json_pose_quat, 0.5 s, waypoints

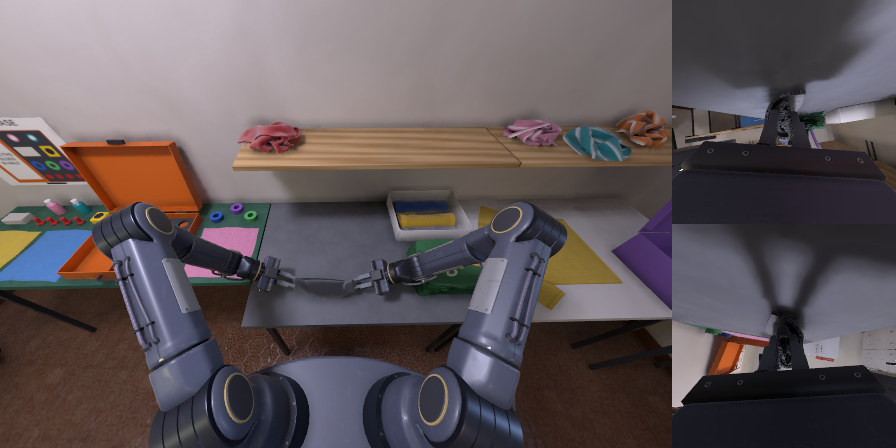R 425 -70 42, 2 84 -54, -96 -13 -24, 15. L 431 152 42, -2 -84 -55, 96 -18 23, 16. Base. Head 0 48. Camera 52 1 774, 67 0 -74, 0 -100 0
{"right": {"position": [0.425, -0.070, 0.042], "rotation": [0.386, -0.697, 0.534, 0.283], "gripper": 0.015}, "left": {"position": [0.431, 0.152, 0.042], "rotation": [0.378, 0.710, 0.519, -0.291], "gripper": 0.016}, "base": [0.000, 0.000, 0.000], "head": [0.002, 0.837]}

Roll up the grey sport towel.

{"right": {"position": [0.433, -0.070, 0.042], "rotation": [0.330, -0.594, 0.649, 0.342], "gripper": 0.014}, "left": {"position": [0.439, 0.152, 0.042], "rotation": [0.320, 0.609, 0.637, -0.348], "gripper": 0.014}, "head": [0.005, 0.836]}
